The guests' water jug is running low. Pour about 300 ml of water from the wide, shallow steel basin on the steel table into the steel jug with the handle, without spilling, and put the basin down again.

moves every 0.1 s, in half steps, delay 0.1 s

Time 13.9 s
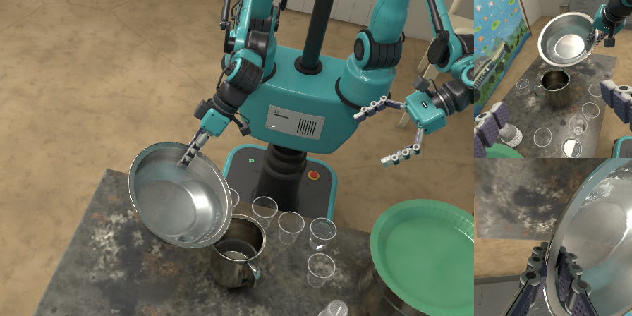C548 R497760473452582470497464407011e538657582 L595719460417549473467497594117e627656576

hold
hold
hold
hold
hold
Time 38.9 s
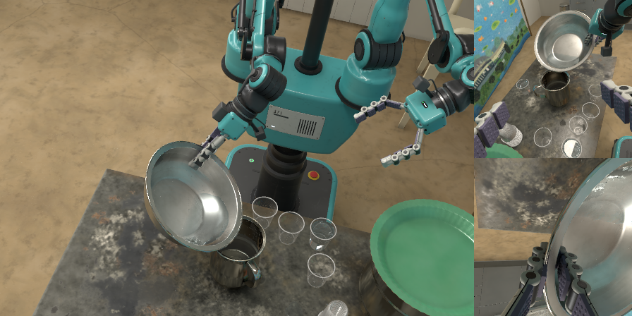C548 R504757471443577472501466406011e540657579 L596719460417549473467497594117e627656576

hold
hold
hold
R493494500496500498500
R483492497494500495500
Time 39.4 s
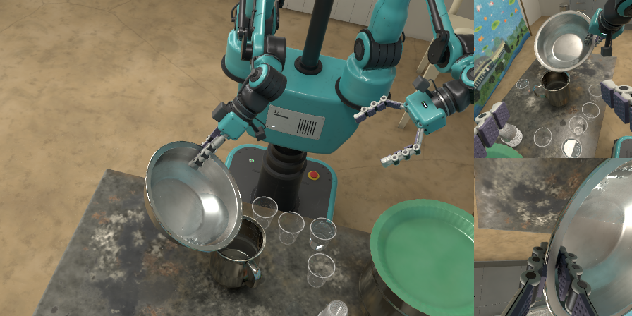C548 R504757471443577472501466406011e540657579 L596719460417549473467497594117e627656576

R465488492493500490500
R451486485491500484500
R439486482491502480500
R432490479488504476500
R432494479487506475500
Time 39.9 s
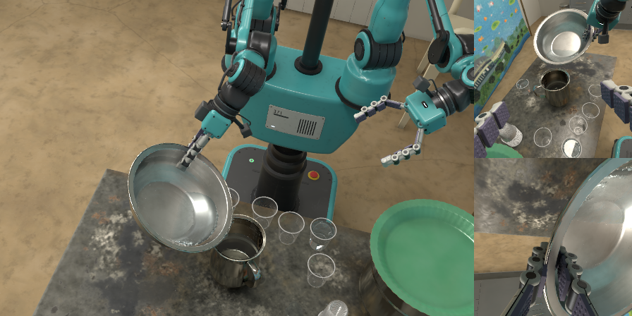C548 R495756469452582470497465407011e538657580 L596719460417549473467497594117e627656576

R435500480488506472500
R437504480488508472500
R443510481488510472500
R447514483487512475500
R451520483487512475500
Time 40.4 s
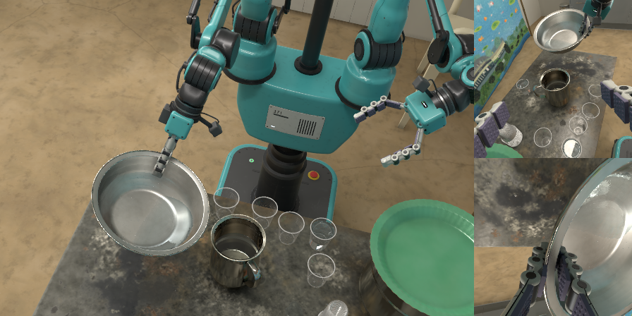C548 R482759464468589468484461409011e533658575 L595719460417549473467497594117e627656576

R451528483487512475500
R454536483486514476500
R456548482486514476500
R457560481487516478500
R460574481489516484500
